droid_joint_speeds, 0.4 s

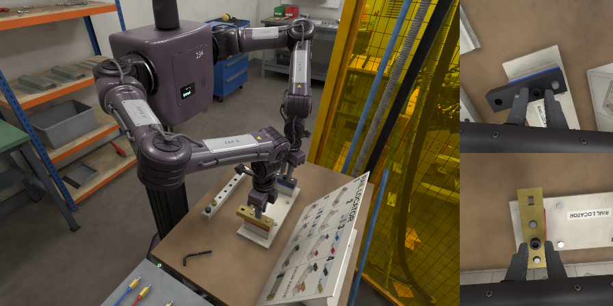R joints 80 27 -100 95 -76 -10 156, 449 -84 114, 0 1 -100, -2 100 1, 22. L joints 100 29 -127 103 -57 2 -131, 443 141 114, 0 0 -100, 92 -39 0, 22. Torso joints 869. Base. Camera 657 -591 772, -43 67 -61, 84 54 0

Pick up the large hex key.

[0.31, 0.21, -0.33, 0.36, 0.18, 0.17, -1.37, 0.80, 0.00, 0.43, 0.30, 0.31, 0.05, 0.04, 0.96, 0.80, -0.001, 0.000, 0.000, 0.000]
